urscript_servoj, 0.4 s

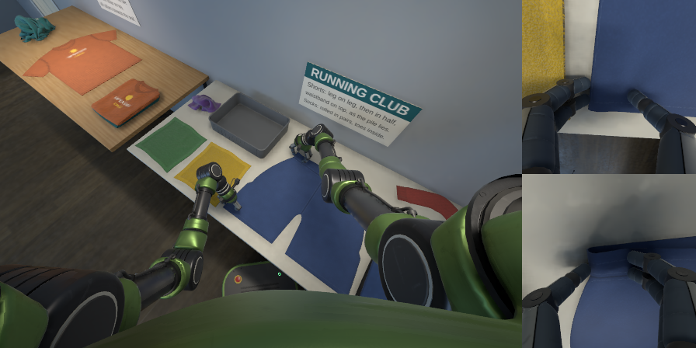R joints 11 35 37 41 -55 103, 679 -278 819, 0 0 -100, -68 -73 0, 45, tips 0 -31 145, 12 30 147, -12 30 147. L joints -10 7 79 34 -107 61, 449 95 818, 0 0 -100, -68 -73 0, 46, tips 0 32 146, 12 -31 147, -12 -31 147. Torso joints 732. Base. Camera 99 -8 1720, 48 -5 -88, -11 -99 0
servoj([0.1950, 0.6089, 0.6407, 0.7207, -0.9667, 1.7917]) # right
rq_move(165) # right
set_thumb([0.000, -0.031, 0.145]) # right
set_index([0.012, 0.030, 0.147]) # right
set_middle([-0.012, 0.030, 0.147]) # right
servoj([-0.1760, 0.1213, 1.3739, 0.5984, -1.8624, 1.0659]) # left
rq_move(163) # left
set_thumb([0.000, 0.032, 0.146]) # left
set_index([0.012, -0.031, 0.147]) # left
set_middle([-0.012, -0.031, 0.147]) # left
set_torso([0.732])
set_base([0.000, 0.000, 0.0000])

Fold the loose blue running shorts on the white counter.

servoj([0.1962, 0.6152, 0.6209, 0.7278, -0.9585, 1.7796]) # right
rq_move(166) # right
set_thumb([0.000, -0.032, 0.146]) # right
set_index([0.012, 0.029, 0.147]) # right
set_middle([-0.012, 0.029, 0.147]) # right
servoj([-0.1774, 0.1219, 1.3637, 0.5973, -1.8544, 1.0625]) # left
rq_move(162) # left
set_base([0.000, 0.000, 0.0003])
